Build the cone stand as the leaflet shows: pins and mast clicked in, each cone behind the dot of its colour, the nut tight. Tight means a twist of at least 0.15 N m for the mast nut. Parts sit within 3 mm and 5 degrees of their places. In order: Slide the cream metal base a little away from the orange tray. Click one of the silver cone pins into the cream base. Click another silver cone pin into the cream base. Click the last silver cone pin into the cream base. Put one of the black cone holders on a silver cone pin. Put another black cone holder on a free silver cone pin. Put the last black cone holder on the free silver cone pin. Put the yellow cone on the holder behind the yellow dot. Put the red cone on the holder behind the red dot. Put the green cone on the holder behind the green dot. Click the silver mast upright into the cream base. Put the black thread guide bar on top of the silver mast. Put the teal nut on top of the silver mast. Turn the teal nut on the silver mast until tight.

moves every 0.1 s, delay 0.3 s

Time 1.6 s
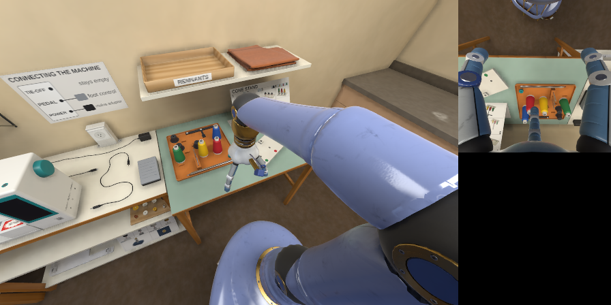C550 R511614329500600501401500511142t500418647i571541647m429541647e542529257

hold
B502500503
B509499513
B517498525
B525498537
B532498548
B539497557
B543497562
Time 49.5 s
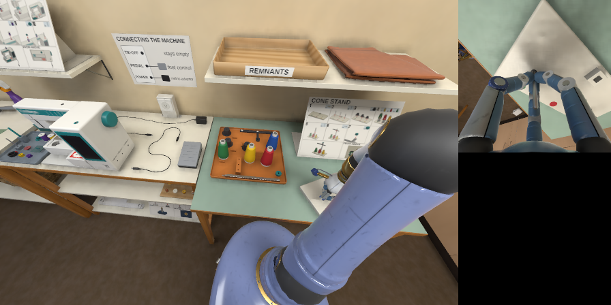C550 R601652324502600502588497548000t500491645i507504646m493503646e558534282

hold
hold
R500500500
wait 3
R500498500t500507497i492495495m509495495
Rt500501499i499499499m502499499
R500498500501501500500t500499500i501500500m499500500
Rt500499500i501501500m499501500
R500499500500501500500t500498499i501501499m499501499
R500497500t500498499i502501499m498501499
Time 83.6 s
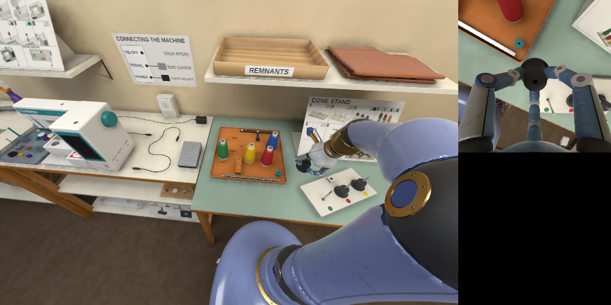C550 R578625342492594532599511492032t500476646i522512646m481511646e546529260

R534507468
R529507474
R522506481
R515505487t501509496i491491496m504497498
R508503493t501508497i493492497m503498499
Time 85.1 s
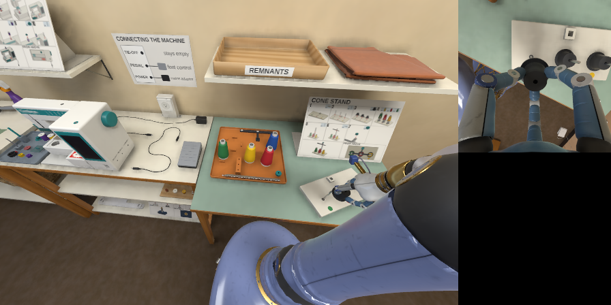C550 R605630317493596528599509492033t500476646i522512646m480511646e550529262

R500499500495500498500
R500499500497500499500
hold
hold
hold
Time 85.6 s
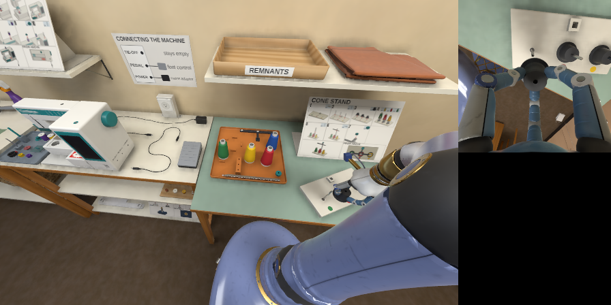C550 R605629316498599514600503491033t500476646i522512646m480511646e549529264

hold
R494502509
R490505518
R491507517
R495508510
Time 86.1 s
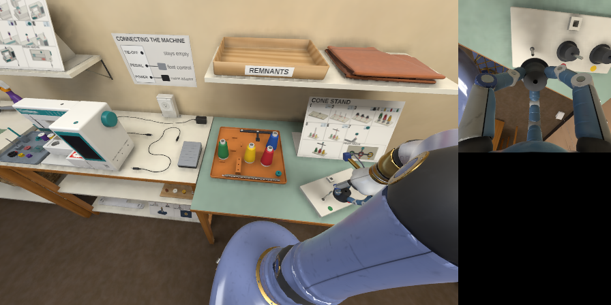C550 R605629317498599513600503491033t500476646i522512646m480511646e549529264

R497508504
R499508501
R500505500
hold
hold
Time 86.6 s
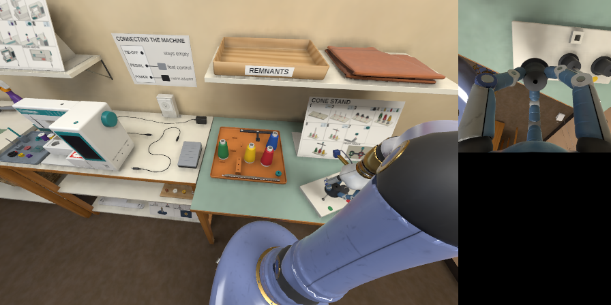C550 R601634323498599513600503491033t500476646i522512646m480511646e550530269

R500510500
R500522500
R500529500
R500529500t501509496i491491495m504497498
R499525499t501510496i490490495m505496498
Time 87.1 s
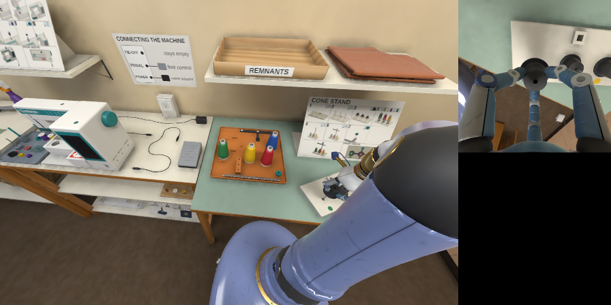C550 R601637323498599513600503491033t500476646i522512646m480511646e550530271

R499519500t501511496i488490494m506495498
R499513500
R500508500t501509496i490491495m504497498
R500504500t500507497i493492496m502498499
Ri492492496
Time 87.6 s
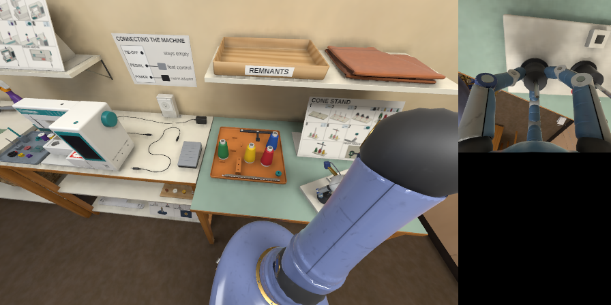C550 R601651323498599513600503491032t500476646i522512646m481511646e553533281

Rt500508497
hold
Rt500506498i494494497m502499499
R500500500500501500500t500502499i498498499m501500500
Rt500499500i501500500m499500500
Rt500499500i501501500m499500500
R500498500t500498500i501501500m498501500
R500487500t500498500i502501500m497501500
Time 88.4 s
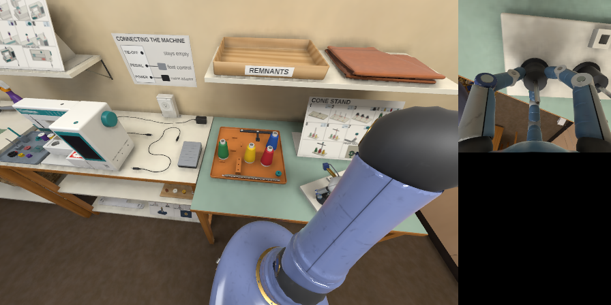C550 R601652323498599513600503491033t500476646i523513646m480511646e554533282

R500475500t500494500i505502500m493504500
R499466500t500490500i508505500m490506500
R496464503500499500500i506504500
R488466508
R479471514i502501500
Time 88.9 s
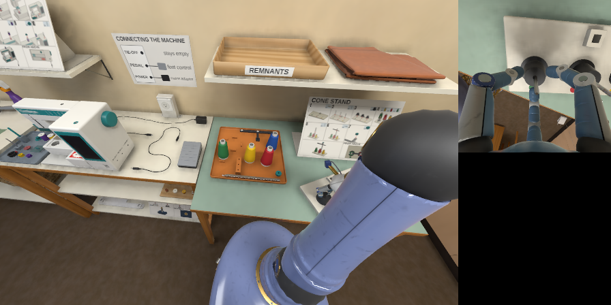C550 R601647323498599514599503490040t500472646i525514646m477512646e552532278

R470476522m499501500
R464481527499499501500
R460485530
R458487531500499500500
R459489531
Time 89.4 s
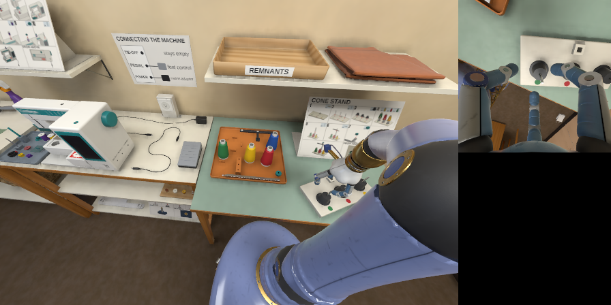C550 R592630329499599514600502491057t500463646i532518646m469518646e548529265

R459490532
R458492533501499501500
R458493532
R458494532
R458495532
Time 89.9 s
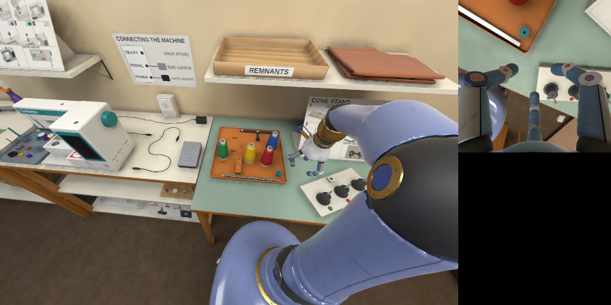C550 R570623345499599513600502492058t500463646i532518646m468518646e545529267

R458497532501499500500
R458499532
R458502532
R461505530
R468510526501499500500
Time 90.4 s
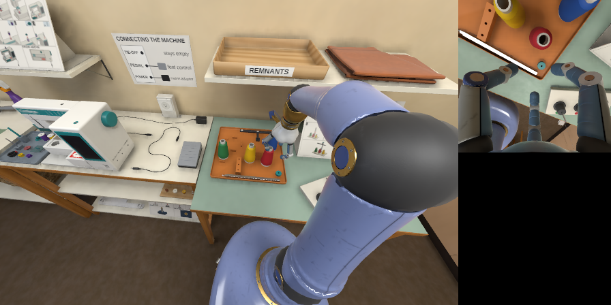C550 R548620362499599513600502493058t500463646i532518646m468518646e541531278

R476514521
R486516513
R495515506
R499509502
hold
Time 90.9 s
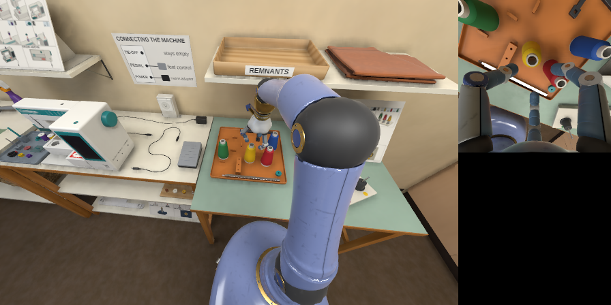C550 R529624376499599513600502494058t500463646i532518646m468518646e534536291

hold
hold
R501510501
R501521502
R501526503
